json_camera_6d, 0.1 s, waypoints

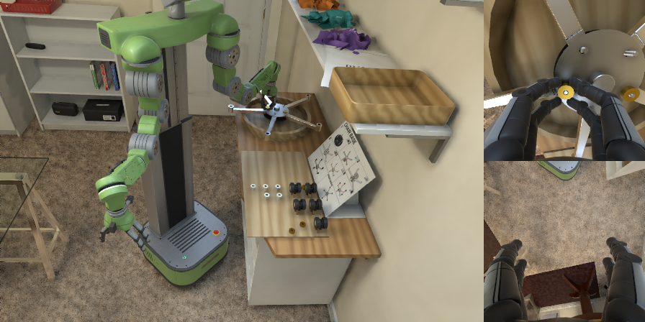R -404 271 1180, -7 75 65, 98 18 -10, 126, tips 18 -74 147, 18 74 147, -18 74 147, -18 -74 147. L 156 -331 2086, -7 76 65, 97 19 -13, 12, tips 18 15 147, 18 -13 147, -18 -12 147, -18 12 147. Base. Camera 1978, 7 -75 -65
{"right": {"position": [-0.404, 0.271, 1.180], "rotation": [0.194, -0.632, 0.750, 0.979, 0.180, -0.102], "gripper": 0.126, "thumb": [0.018, -0.074, 0.147], "index": [0.018, 0.074, 0.147], "middle": [-0.018, 0.074, 0.147], "ring": [-0.018, -0.074, 0.147]}, "left": {"position": [0.156, -0.331, 2.086], "rotation": [0.220, -0.625, 0.749, 0.973, 0.192, -0.126], "gripper": 0.012, "thumb": [0.018, 0.015, 0.147], "index": [0.018, -0.013, 0.147], "middle": [-0.018, -0.012, 0.147], "ring": [-0.018, 0.012, 0.147]}, "base": [0.000, 0.000, 0.000]}

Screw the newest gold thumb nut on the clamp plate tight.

{"right": {"position": [-0.404, 0.271, 1.180], "rotation": [0.183, -0.635, 0.750, 0.981, 0.168, -0.097], "gripper": 0.126, "thumb": [0.018, -0.074, 0.147], "index": [0.018, 0.074, 0.147], "middle": [-0.018, 0.074, 0.147], "ring": [-0.018, -0.074, 0.147]}, "left": {"position": [0.156, -0.332, 2.086], "rotation": [-0.471, -0.601, 0.646, 0.880, -0.265, 0.394], "gripper": 0.008, "thumb": [0.018, 0.012, 0.147], "index": [0.018, -0.012, 0.147], "middle": [-0.018, -0.011, 0.146], "ring": [-0.018, 0.012, 0.147]}, "base": [0.000, 0.000, 0.000]}
